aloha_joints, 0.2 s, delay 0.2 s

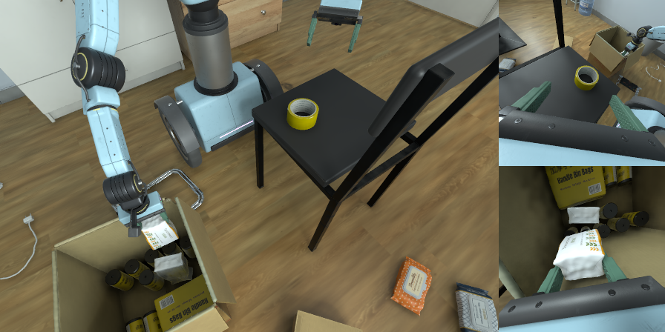R joints 36 33 -35 31 -128 60 -6, 451 -482 330, 3 0 -100, -15 -99 -1, 62. L joints 115 67 -147 125 -128 5 26, 408 204 646, 45 -64 -62, -82 -58 0, 110. Torso joints 10. Camera 892 -386 1059, -50 29 -81, 56 83 -5
[1.999, 1.169, -2.573, 2.187, -2.230, 0.089, 0.459, 1.00, 0.623, 0.567, -0.606, 0.537, -2.229, 1.049, -0.103, 0.56, 0.010]

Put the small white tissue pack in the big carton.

[1.999, 1.168, -2.574, 2.187, -2.230, 0.087, 0.459, 1.00, 0.673, 0.506, -0.609, 0.368, -2.223, 0.965, -0.184, 0.55, 0.010]
